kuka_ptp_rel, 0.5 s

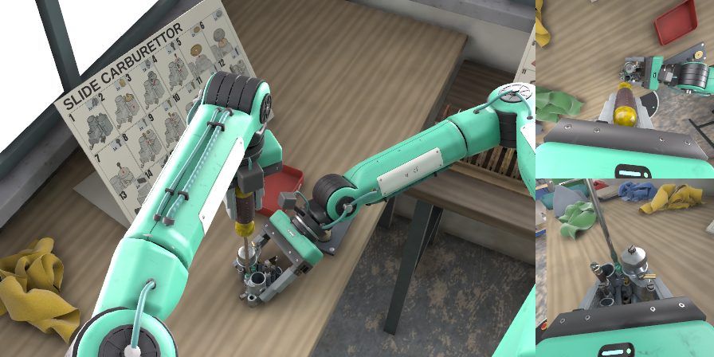R joints 73 52 -92 113 -80 21 -28, 561 -59 20, 26 85 -47, 96 -29 -1, 75. L joints 116 10 -96 83 117 -93 44, 560 -44 249, -3 1 -100, -46 -89 0, 31. Torso joints 503. Base. Camera 139 433 1053, 40 -51 -76, -79 -61 -1

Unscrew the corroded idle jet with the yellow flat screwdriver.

R: PTP_REL {A1 -0.06, A2 0.00, A3 0.01, A4 -0.03, A5 0.04, A6 -0.02, A7 -0.09}
R: GRIP(65.4)
L: PTP_REL {A1 -3.93, A2 0.02, A3 5.91, A4 0.28, A5 -5.59, A6 -4.51, A7 -47.71}
L: GRIP(0.0)
